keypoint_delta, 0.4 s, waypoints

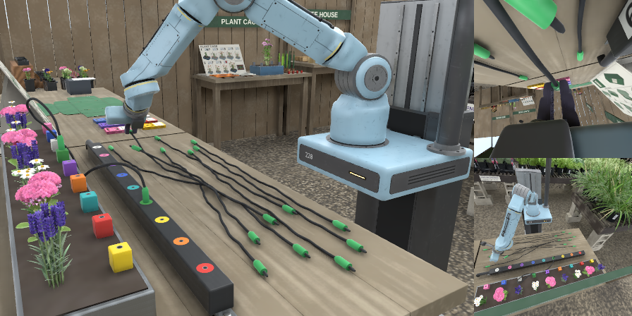R -301 284 1166, -29 75 59, -91 -3 -41, 10. Base. Camera 352, 0 30 95, 100 0 0

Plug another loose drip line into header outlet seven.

R464420494524543435538539456
